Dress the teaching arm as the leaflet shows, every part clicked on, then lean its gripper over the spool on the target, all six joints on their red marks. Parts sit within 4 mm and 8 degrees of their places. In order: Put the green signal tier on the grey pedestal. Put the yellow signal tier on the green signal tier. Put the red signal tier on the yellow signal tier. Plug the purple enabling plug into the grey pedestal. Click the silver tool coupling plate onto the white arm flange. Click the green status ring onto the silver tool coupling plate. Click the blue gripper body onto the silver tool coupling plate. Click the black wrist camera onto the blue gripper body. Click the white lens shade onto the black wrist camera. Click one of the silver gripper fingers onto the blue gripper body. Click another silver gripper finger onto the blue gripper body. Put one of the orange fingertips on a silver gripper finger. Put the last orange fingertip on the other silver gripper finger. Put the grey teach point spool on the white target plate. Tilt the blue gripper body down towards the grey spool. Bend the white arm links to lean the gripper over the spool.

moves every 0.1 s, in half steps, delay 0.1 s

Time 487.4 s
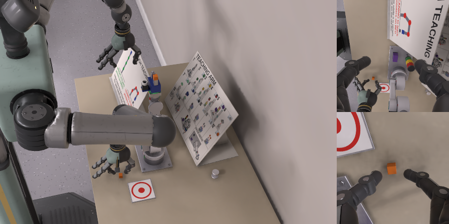C545 R462849512500600500401500488031t500475645i523598633m500524647r477600631e499736464 L462778596500600500596500527065t500542645i523398629m500459647r477398629e408684640

R499514498t500501500m500499500
R499508498t500508498i500503497m500488497r500501499
Rt500502500i500504496m500499500r500503497
R498500499t500504499m500496499r500503497
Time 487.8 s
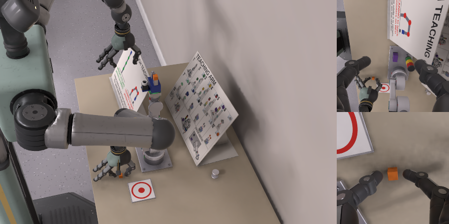C545 R462853512500600500401500488026t500477645i523598633m500521646r477600632e498739464 L462778596500600500596500527065t500542645i523398629m500459647r477398629e408684640

Rt500511497i500502498m500486495r500501499
Rt500502501i500505495m500499501r500503497
Rt500503501m500499502
Rt500506498i500505496m500492497r500503497
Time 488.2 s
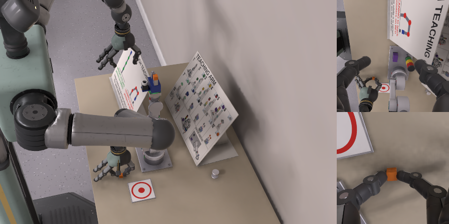C545 R462853513501600500401500488012t500483644i523597634m500513644r477599633e498739464 L462778596500600500596500527065t500542645i523398629m500459647r477398629e408684640

Rt500522490i500502498m500469483r500500499
Rt500533480i500498502m500455466r500497502
Rt500533479i500494505m500456466r500495504
Rt500532480i500494505r500496503
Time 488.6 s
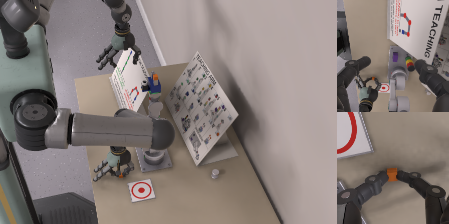C545 R462853513500600500401500488008t500485644i523599633m500511644r477595635e498739464 L462778596500600500596500527065t500542645i523398629m500459647r477398629e408684640

Ri500494505m500456466r500498502
Ri500495504r500498501
hold
R499494498i500497502r500498501
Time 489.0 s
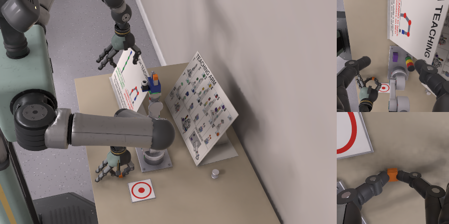C545 R462853513501600500401500488008t500486643i523592638m500512644r477590639e498739464 L462778596500600500596500527065t500542645i523398629m500459647r477398629e408684640

R501476498500498500500r500496503
R502450499
R511418497e510434486
R521392498500498500500r500502499e509412478 Le502504499
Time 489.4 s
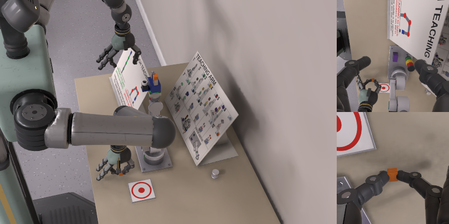C545 R462848513500600500401500487008t500486643i523587641m500512644r477587641e499735463 L462778596500600500596500527065t500542645i523398629m500459647r477398629e408684640

R525380495500496500500e504404466
R525378493e496406463
R525378493499498502500e492408456
R523378494499496502500e487412452
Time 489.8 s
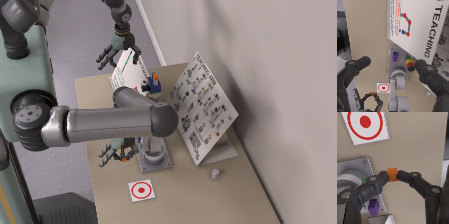C545 R467823512501600501401501485008t500486643i523587642m500512644r477587641e500715457 L462778596500600500596500527065t500542645i523398629m500459647r477398629e407685640

R523382494499496502500e480416456
R523382494499496502500e473420457
R521378498e468422459
R521378500500496500500e458408466
